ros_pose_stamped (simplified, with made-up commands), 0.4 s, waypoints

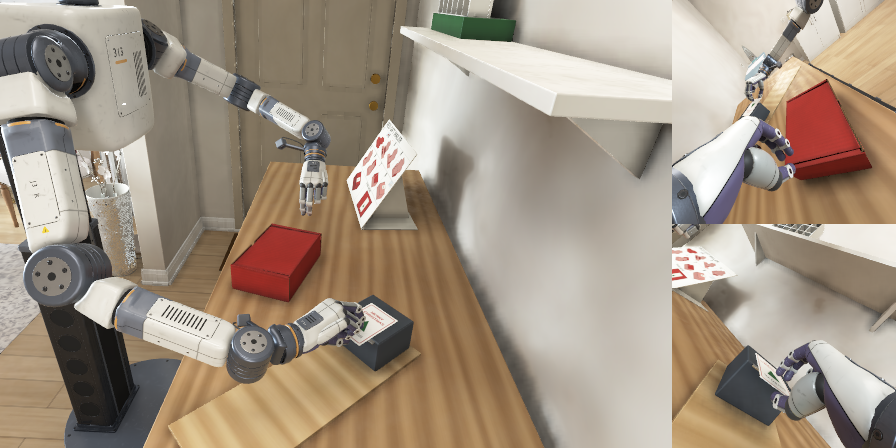R 627 -306 912, 65 37 -67, 50 46 73, 24, tips 15 27 124, 23 66 125, 6 66 125, -10 40 66, -22 39 59. L 508 138 956, 0 -17 -99, -1 99 -17, 10, tips 15 -35 124, 23 -59 126, 6 -59 125, -10 -40 66, -21 -39 60. Camera 574 -954 1485, 2 89 -46, 100 1 6
right_pose: {position: {x: 0.6267, y: -0.3061, z: 0.9116}, orientation: {x: 0.396, y: 0.823, z: 0.334, w: 0.232}}
right_gripper: {position: 0.0237}
right_thumb: {thumb_x: 0.0152, thumb_y: 0.0275, thumb_z: 0.1238}
right_index: {index_x: 0.0233, index_y: 0.0661, index_z: 0.1254}
right_middle: {middle_x: 0.0060, middle_y: 0.0663, middle_z: 0.1249}
right_ring: {ring_x: -0.0099, ring_y: 0.0400, ring_z: 0.0662}
right_little: {little_x: -0.0215, little_y: 0.0390, little_z: 0.0594}
left_pose: {position: {x: 0.5079, y: 0.1381, z: 0.9557}, orientation: {x: -0.003, y: 0.997, z: -0.083, w: 0.001}}
left_gripper: {position: 0.0096}
left_thumb: {thumb_x: 0.0150, thumb_y: -0.0346, thumb_z: 0.1240}
left_index: {index_x: 0.0234, index_y: -0.0591, index_z: 0.1257}
left_middle: {middle_x: 0.0059, middle_y: -0.0593, middle_z: 0.1255}
left_ring: {ring_x: -0.0099, ring_y: -0.0400, ring_z: 0.0662}
left_little: {little_x: -0.0213, little_y: -0.0392, little_z: 0.0596}

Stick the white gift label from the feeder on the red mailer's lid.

right_pose: {position: {x: 0.6270, y: -0.3058, z: 0.9113}, orientation: {x: 0.396, y: 0.823, z: 0.334, w: 0.232}}
right_gripper: {position: 0.0243}
right_thumb: {thumb_x: 0.0153, thumb_y: 0.0272, thumb_z: 0.1239}
right_index: {index_x: 0.0240, index_y: 0.0669, index_z: 0.1251}
right_middle: {middle_x: 0.0060, middle_y: 0.0664, middle_z: 0.1249}
right_ring: {ring_x: -0.0103, ring_y: 0.0400, ring_z: 0.0666}
right_little: {little_x: -0.0209, little_y: 0.0390, little_z: 0.0594}
left_pose: {position: {x: 0.5081, y: 0.1400, z: 0.9558}, orientation: {x: 0.011, y: 0.996, z: -0.086, w: 0.000}}
left_gripper: {position: 0.0100}
left_thumb: {thumb_x: 0.0149, thumb_y: -0.0343, thumb_z: 0.1241}
left_index: {index_x: 0.0234, index_y: -0.0586, index_z: 0.1255}
left_middle: {middle_x: 0.0059, middle_y: -0.0589, middle_z: 0.1253}
left_ring: {ring_x: -0.0100, ring_y: -0.0400, ring_z: 0.0665}
left_little: {little_x: -0.0206, little_y: -0.0392, little_z: 0.0595}
